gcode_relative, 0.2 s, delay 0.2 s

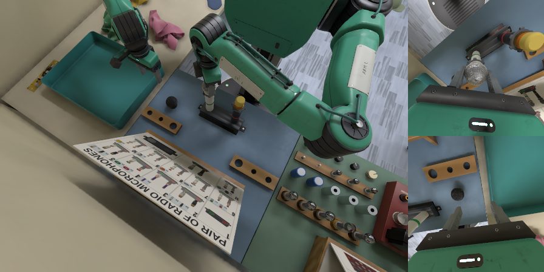R 469 -293 157, 1 0 -100, 0 -100 0, 70. L 418 -56 200, 1 0 -100, 69 73 0, 51. Base. Camera 735 149 745, -26 -21 -94, -54 84 -4

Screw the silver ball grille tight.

T2 G91 G1 X0.0 Y0.0 Z0.0 A0.2 B0.2 C-14.7 S41.0
